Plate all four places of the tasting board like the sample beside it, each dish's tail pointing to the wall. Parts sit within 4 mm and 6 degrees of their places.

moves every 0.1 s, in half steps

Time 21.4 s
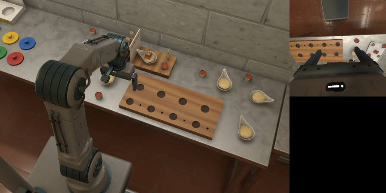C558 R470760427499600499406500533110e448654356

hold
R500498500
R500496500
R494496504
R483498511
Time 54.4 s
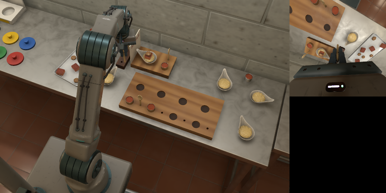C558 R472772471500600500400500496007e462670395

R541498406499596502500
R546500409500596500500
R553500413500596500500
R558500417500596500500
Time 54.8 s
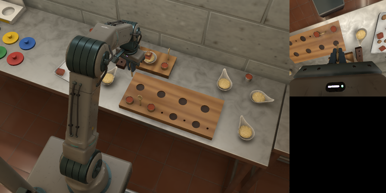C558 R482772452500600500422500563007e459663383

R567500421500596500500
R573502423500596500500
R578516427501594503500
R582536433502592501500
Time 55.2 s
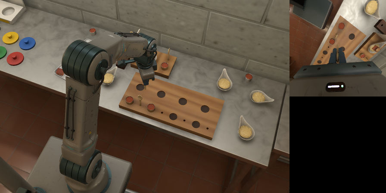C558 R497773436500600500482500598007e460660376

R578560444500582500500
R567578455498566499500
R548582470500546500500
R531576482501528498500
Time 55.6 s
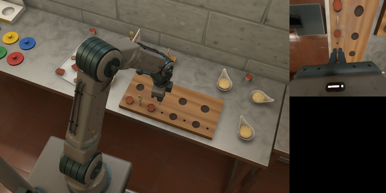C558 R511788426499600500532500595007e468665384

R514558491501514498500
R503542497
R500524500
R499512502500500500500
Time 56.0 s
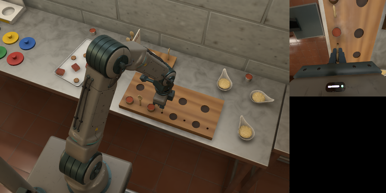C558 R513798425500600500538500593007e472669389

hold
R500500500
hold
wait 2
R500504500
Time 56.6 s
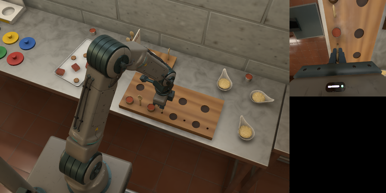C558 R513798425500600500538500592007e472669389

R501508498
R501508498
R500508500
R500510500
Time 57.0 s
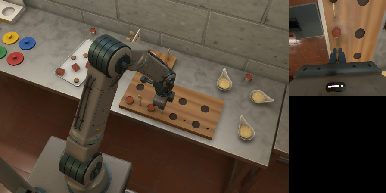C558 R513800425500600500538500592007e473670390

R500510500
R500512500
R500516500
R500518500
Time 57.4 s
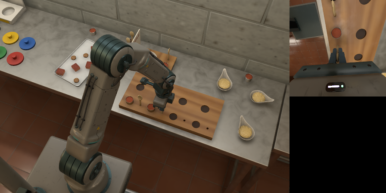C558 R513803425500600500538500592007e474672391

R500518500
R500516500
R500510500
R500504500
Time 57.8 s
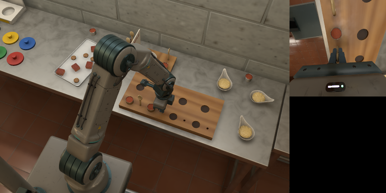C558 R513806425500600500538500592007e476673393

hold
hold
R500500500500498500514
hold
hold
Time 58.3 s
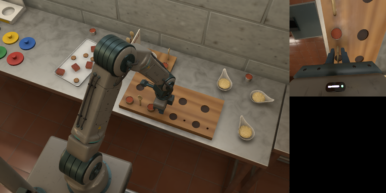C558 R513806425500600500537500593021e476673393

hold
hold
hold
hold
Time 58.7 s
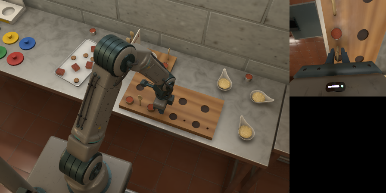C558 R513806425500600500537500593021e476673393

hold
hold
hold
hold
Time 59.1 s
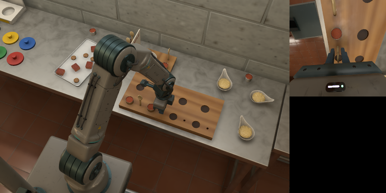C558 R513806425500600500537500593021e476673393

hold
hold
hold
hold
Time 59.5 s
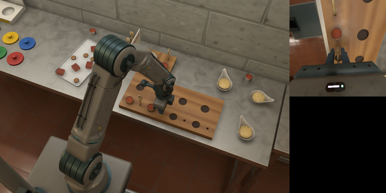C558 R513806425500600500537500593021e476673393

R500494500
R500484500
R500464500
R500444500
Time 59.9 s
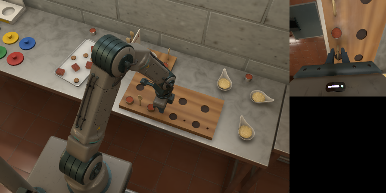C558 R513802425500600500537500593021e474671391

R498430499
R501426498
R500432500
R500446500
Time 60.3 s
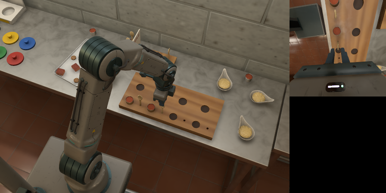C558 R513787425500600500537499593021e467665383

R500466500
R500482500
hold
hold
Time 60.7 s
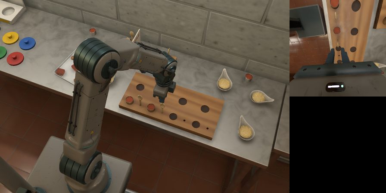C558 R513782425500600500537500593021e465663381

hold
B504500499
B515500497
B530500494
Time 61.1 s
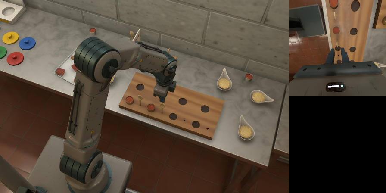C558 R514782426500600500537499593021e466663383

B543500492
B553499490
B557499488
B556499489
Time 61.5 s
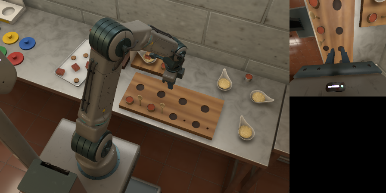C558 R524782444500600500540500592021e475663402

B550500492
B540500493
B526500495
hold
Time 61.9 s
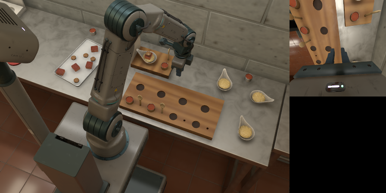C558 R533783459500600500542500591021e483663417

hold
hold
hold
hold
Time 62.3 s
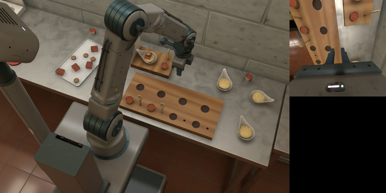C558 R533782459500600500542500591021e483663417

hold
hold
R506500500500494500500
R514500501500486500500
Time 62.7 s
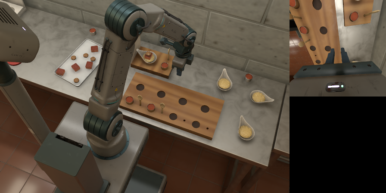C558 R533782459500600500541500591021e483663417

R535500503500464500500
R556500505500442500540
R573500505498424499540
R583500507498414499540
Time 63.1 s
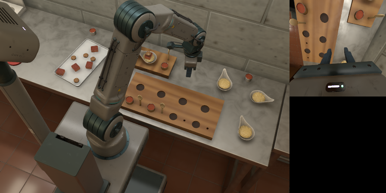C558 R544782460500600500503500600057e491666418

R588500506498410499530
R590500507500408500500
R588502506500408500500
R588508506498408499500
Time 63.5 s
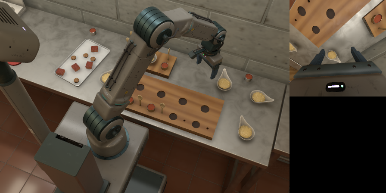C558 R563783461500600500440500580087e505673418

R586526506498410499500
R584546505500412500500
R575560506500422500500
R562564505501436498500
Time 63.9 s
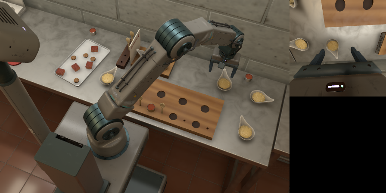C558 R580791462499600500404499528087e521685418

R543556504501454498500
R525542501501472498500
R512526503501486498500
R504512501
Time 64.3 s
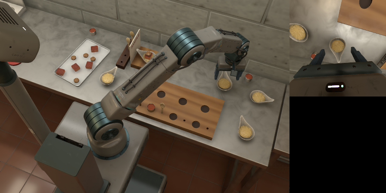C558 R587801463500600500400500504087e528693418

hold
hold
R500500500
hold
R500502500
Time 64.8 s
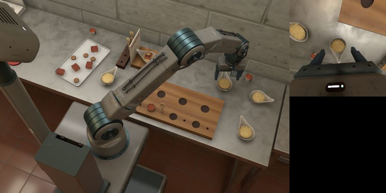C558 R587801463500600500400500504087e528694418

R499506502
R499516502
R499534502497502501500
R499548502
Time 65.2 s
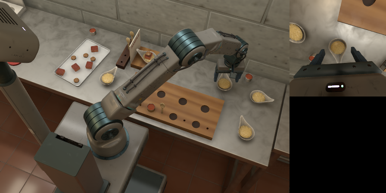C558 R587806463500600499400500505087e529696419

R499552502
R499546502
R500536500
R500526500
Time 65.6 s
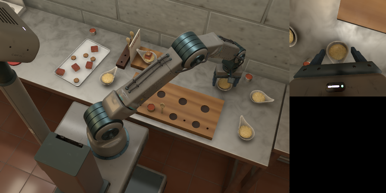C558 R587815464500600499400500505087e532701421

R500516500
R500508500
hold
hold
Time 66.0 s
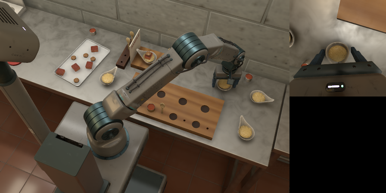C558 R587817464500600499400500505087e533703422

R500498500501500498480
hold
hold
hold
R500500500499500502495
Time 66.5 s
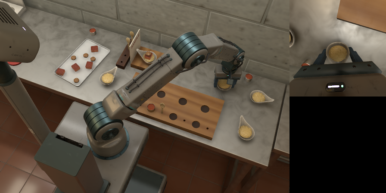C558 R587817464500600500400500505071e532702422

hold
hold
R498494499501500498506
R495486496
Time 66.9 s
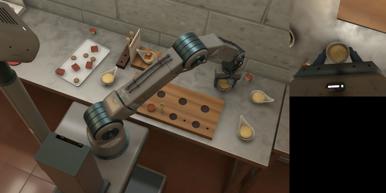C558 R587817464500600499400500505071e532702422

R478466489500504500500
R459450480500508500500
R430440466502514501500
R406444455502518501500
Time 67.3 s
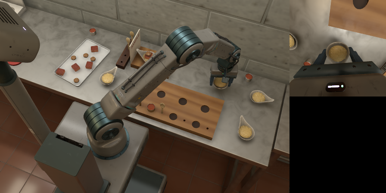C558 R578808459500600500401500511071e525690418

R394458448499520502500
R388476445499520502500
R388496445499520502500
R392506447499520502500
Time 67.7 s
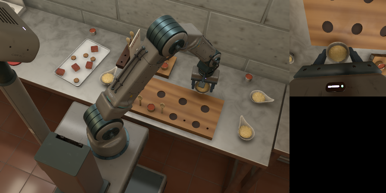C558 R555802448500600500403500525071e511675413

R404512454499518502500
R420512462499514502500
R446512474500510500500
R468510483500506500500
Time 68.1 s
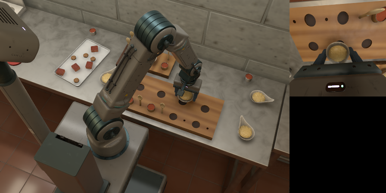C558 R538804440500600500407500536071e504669412

R484506492
R493504497
hold
hold
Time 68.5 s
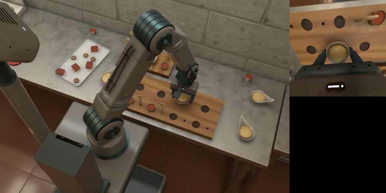C558 R536806439500600500407500537071e503669412

R502500501
hold
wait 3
R501508498500504500500
R503516499500506500500
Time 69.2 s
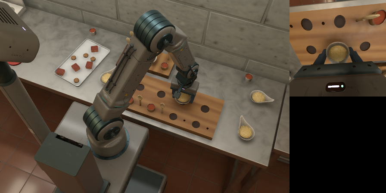C558 R536806439500600500407500538071e504670412

R503516499
R500510500
R498508499
R500508500
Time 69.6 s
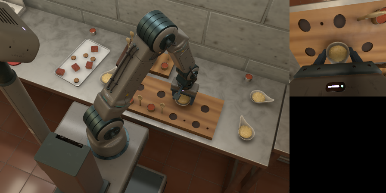C558 R536809438500600500408500539071e506671414

R500508500
R500508500
hold
R500502500
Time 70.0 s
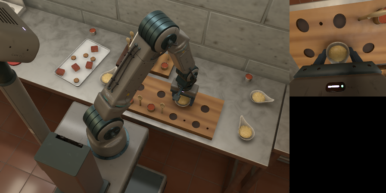C558 R536811438500600500408500539071e507673415

hold
hold
R500502500500500500514
hold
hold
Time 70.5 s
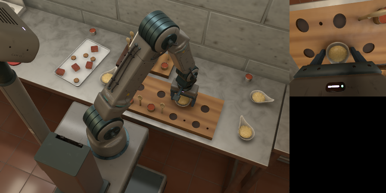C558 R536811438500600500408500539085e507673415

hold
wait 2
R500490500
R500478500
R498460499
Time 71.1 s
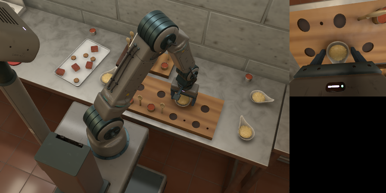C558 R536809438500600500408500539085e506671414

R501446498
R506448496
R517462489500496500500
R542480476500488500500
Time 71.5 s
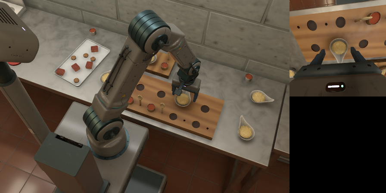C558 R538799437500600500408500538085e500666408

R567492460500480500503
R589498447499474502500
R602500441499470502500
R606502438498470499500
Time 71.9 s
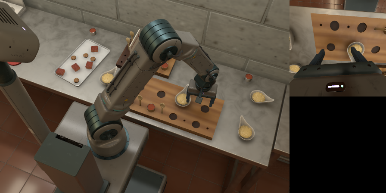C558 R555798427499600500402499521088e509669401

R606502436499470497500
R606502436501470498500
R606504436500470500500
R604508438498470499500
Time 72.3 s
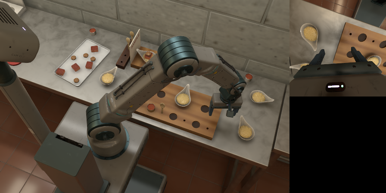C558 R578799414499600500400500498088e521676392

R601510441498470499500
R589510449500474500500
R575508456500478500500
R551506468501486498500
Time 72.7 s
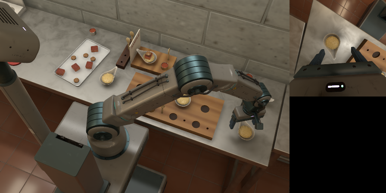C558 R597801403499600500402499479088e532686384

R531504482501492498500
R514502492499496497500
R505502498
R500502500500500500500
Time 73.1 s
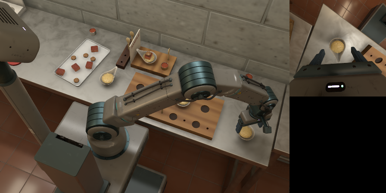C558 R602802400500600500403500475088e534689382

hold
R500500500
hold
hold
R499506502
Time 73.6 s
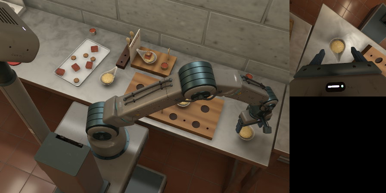C558 R602802400500600500403500475088e534689382

R500516504500502500500
R500532504
R503544503500502500500
R502550501
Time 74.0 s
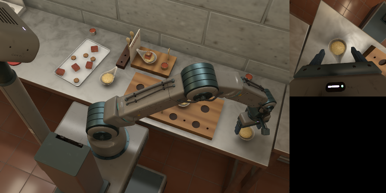C558 R602808401500600500403500476088e537693383

R500546500
R500536500
R500524500
R500514500
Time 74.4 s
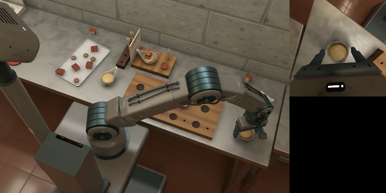C558 R602816401500600500403500476088e540697384

R500506500
hold
R500500500500500500479
hold
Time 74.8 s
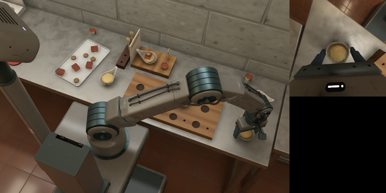C558 R602817401500600500403500476071e540698384

hold
hold
R500500500500500500495
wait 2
R499492502500500500506
R494482504500502500500
R480462514500508500500
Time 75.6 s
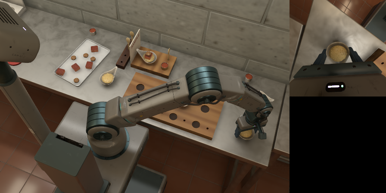C558 R602815401500600500403500477071e539696384

R460444525500516500500
R434436543500528500500
R414442556500538500500
R401462566500544500500
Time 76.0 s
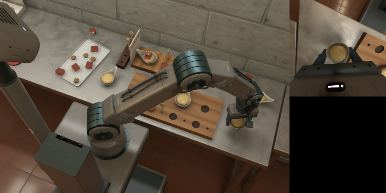C558 R589803410500600500400500496071e528683390

R398480568500544500500
R404496565502542501500
R410504559502538501500
R428514547501530503500
